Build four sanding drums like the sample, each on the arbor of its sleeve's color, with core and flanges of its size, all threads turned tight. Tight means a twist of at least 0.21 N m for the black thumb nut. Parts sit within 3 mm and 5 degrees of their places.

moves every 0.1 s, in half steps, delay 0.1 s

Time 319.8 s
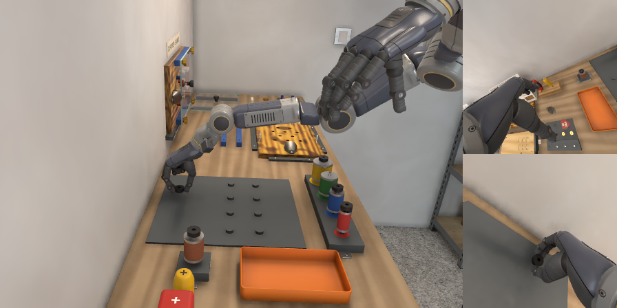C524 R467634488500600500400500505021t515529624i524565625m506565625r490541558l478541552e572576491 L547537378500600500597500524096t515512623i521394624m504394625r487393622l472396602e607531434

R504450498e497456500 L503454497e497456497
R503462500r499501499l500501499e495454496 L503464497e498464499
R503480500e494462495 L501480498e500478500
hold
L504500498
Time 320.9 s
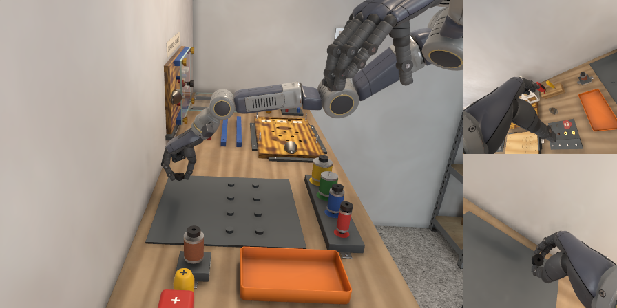C524 R468625488500600500400500505021t515529624i524565625m506565625r490542556l478542551e572565491 L547528378500600500597500524096t515512623i521394624m504394625r487393622l472396602e607521434

R505492497
R510470498
R518448500500502500500e514518499
R544442500500504500500
R568446499500504500500t502511497i498494498m500495497r500501500
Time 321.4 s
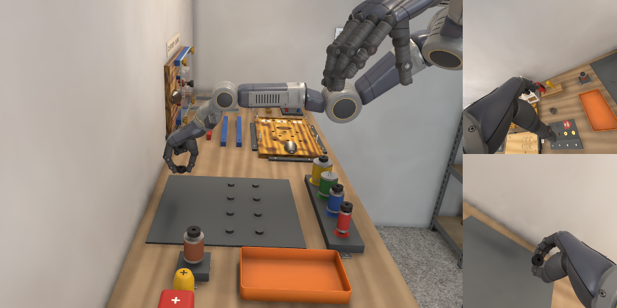C524 R470618488500600500400500506021t515529624i524565625m506565625r490542556l478542551e574568490 L547528378500600500597500524096t515512623i521394624m504394625r487393622l472396602e607521434

R589462498500506500500t502512497i498493498m500494497
R602480498500506500500t502514496m500493497
R609494496498504499500m500494498
R611498497500504497500
R611500497500504497500
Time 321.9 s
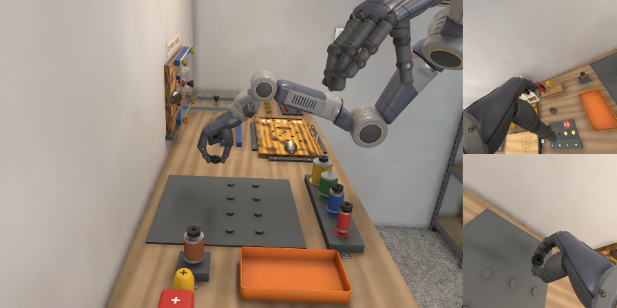C524 R496611488499600500401499511021t516529624i523565625m506565625r490543556l478542551e593585490 L548528378500600500597500524096t515512623i521394624m504394625r487393622l472396602e607521434

R609502499501506498500
R611502497500506500500
R611500497498504499500
R611500497500504497500
R609502496501504498500
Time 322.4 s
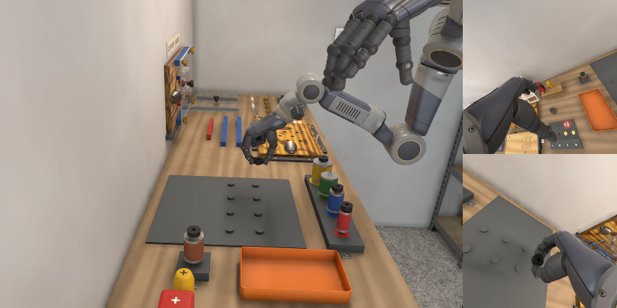C524 R525611488499600500401499516021t516529624i523565625m506565625r490543556l478542551e618595485 L548528378500600500597500524096t515512623i521394624m504394625r487393622l472396602e606521434

R609502496501504498500
R609500496498504499500
R611500497498506499500
R611500497t500513496
R601500497501504498500
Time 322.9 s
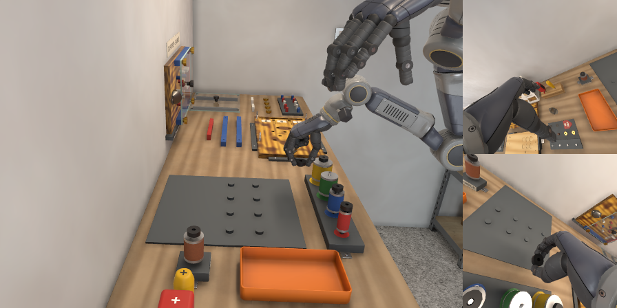C524 R555611488499600500402499521021t516529624i523565625m506565625r490543556l478542551e647594477 L547528378500600500597500524096t515512623i521394624m504394625r487393622l472396602e606521434

R587500498501504498500e593456462
R564502498500504500500t500511497m500495499e571462476
R541502497t500509498i500495499m500496499e548472498
R523500498e524486509
hold
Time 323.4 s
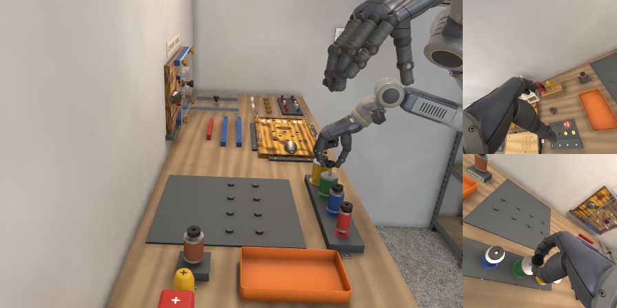C524 R573612488499600500403499524021t515529624i524565625m507565625r490543556l478542551e671584470 L548528378500600500597500524096t515512623i521394624m504394625r487393622l472396602e606521434

hold
hold
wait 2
R503500500
hold
hold
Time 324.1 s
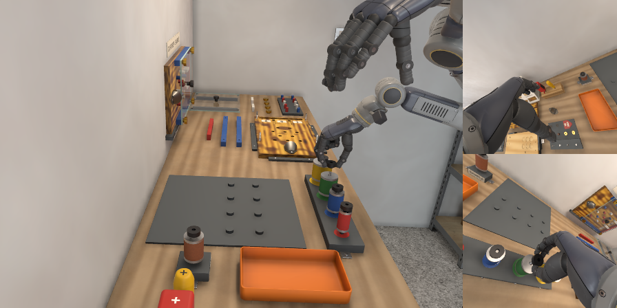C524 R573612488499600500403499523021t515528624i524565625m507565625r490543556l478542551e672584471 L548528378500600500597500524096t515512623i521394624m504394625r487393622l472396602e606521434

hold
R503508500
R504516498
R504516498
R503512500
R503510500t502509498
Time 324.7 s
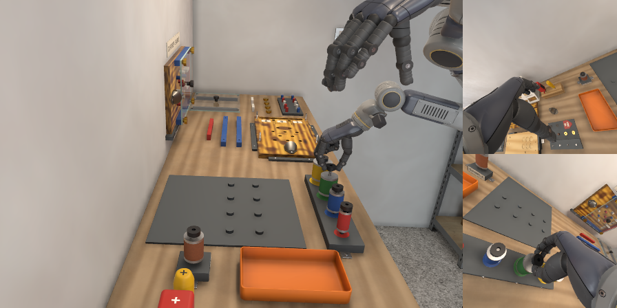C524 R573615488499600500403499523021t515528624i524565625m507565625r490543556l478542551e673583470 L547528378500600500597500524096t515512623i521394624m504394625r487393622l472396602e606521434

R503508500
R501506498
R501506498500504500500
R501504498498530499500e497500500
R503502497498560499500t501512497i499494498e490506502
